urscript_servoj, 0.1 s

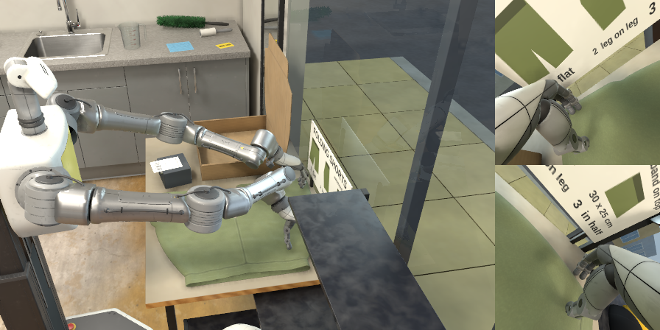R joints 78 25 -80 49 -138 78 -113, 796 -170 26, -8 -34 -94, 91 -40 7, 53, tips 13 16 134, 25 85 135, 7 85 135, -11 86 131. L joints 64 25 -61 53 41 -51 45, 876 151 29, 4 0 -100, -100 6 -4, 53, tips 13 -16 134, 25 -86 135, 6 -86 135, -11 -86 131. Torso joints 753. Base. Camera 353 -1236 1139, 20 80 -57, 97 -24 0
servoj([1.3545, 0.4350, -1.3941, 0.8570, -2.4031, 1.3548, -1.9702]) # right
rq_move(124) # right
set_thumb([0.013, 0.016, 0.134]) # right
set_index([0.025, 0.085, 0.135]) # right
set_middle([0.007, 0.085, 0.135]) # right
set_ring([-0.011, 0.086, 0.131]) # right
servoj([1.1161, 0.4339, -1.0698, 0.9271, 0.7174, -0.8909, 0.7906]) # left
rq_move(124) # left
set_thumb([0.013, -0.016, 0.134]) # left
set_index([0.025, -0.086, 0.135]) # left
set_middle([0.006, -0.086, 0.135]) # left
set_ring([-0.011, -0.086, 0.131]) # left
set_torso([0.753])
set_base([0.000, 0.000, 0.0000])

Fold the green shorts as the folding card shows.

servoj([1.3525, 0.4285, -1.3944, 0.8470, -2.4045, 1.3503, -1.9716]) # right
rq_move(122) # right
set_middle([0.007, 0.086, 0.135]) # right
set_ring([-0.011, 0.087, 0.131]) # right
servoj([1.1146, 0.4331, -1.0701, 0.9243, 0.7172, -0.8878, 0.7892]) # left
rq_move(125) # left
set_index([0.025, -0.085, 0.135]) # left
set_middle([0.007, -0.086, 0.135]) # left
set_ring([-0.011, -0.087, 0.131]) # left
set_base([0.000, 0.000, -0.0001])
